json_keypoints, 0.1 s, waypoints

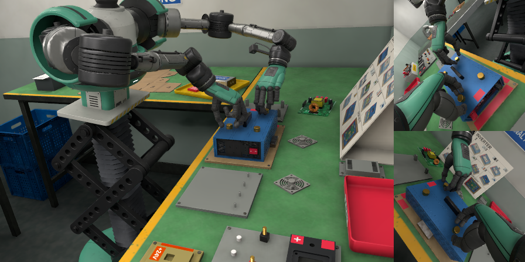R 412 -28 92, 0 0 -100, 95 31 0, 27, tips 15 26 124, 24 68 126, 7 67 125, -10 40 66, -21 39 59. L 496 112 89, 0 1 -100, 29 96 1, 26, tips 15 -26 124, 24 -68 125, 6 -67 125, -10 -40 66, -22 -39 59. Base. Camera 670 -931 492, -34 85 -41, 94 34 -8
{"right": {"points": [412.2, -28.0, 211.8, 390.0, -35.0, 91.8, 434.3, -20.6, 91.8], "thumb": [15.2, 25.7, 124.0], "index": [24.0, 67.5, 125.8], "middle": [6.5, 67.0, 125.1], "ring": [-9.9, 39.9, 65.8], "little": [-21.0, 39.3, 59.2]}, "left": {"points": [495.8, 110.5, 209.1, 502.7, 133.8, 89.3, 489.4, 89.6, 88.8], "thumb": [14.6, -26.3, 124.0], "index": [23.7, -67.8, 125.4], "middle": [6.1, -67.1, 125.4], "ring": [-9.9, -40.2, 65.8], "little": [-21.7, -38.8, 59.3]}, "base": [0.0, 0.0, 0.000]}

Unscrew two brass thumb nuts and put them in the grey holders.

{"right": {"points": [413.0, -26.4, 211.3, 390.4, -22.5, 91.3, 436.0, -32.0, 91.4], "thumb": [15.6, 25.2, 124.2], "index": [24.0, 67.5, 125.9], "middle": [6.5, 67.2, 124.9], "ring": [-10.0, 39.9, 65.7], "little": [-21.2, 39.5, 58.3]}, "left": {"points": [495.3, 110.1, 209.2, 512.7, 127.3, 89.5, 479.5, 95.4, 88.9], "thumb": [14.7, -26.4, 124.0], "middle": [5.6, -67.2, 125.5], "ring": [-9.9, -40.3, 65.8], "little": [-21.4, -38.7, 59.3]}, "base": [0.4, 0.1, 0.000]}
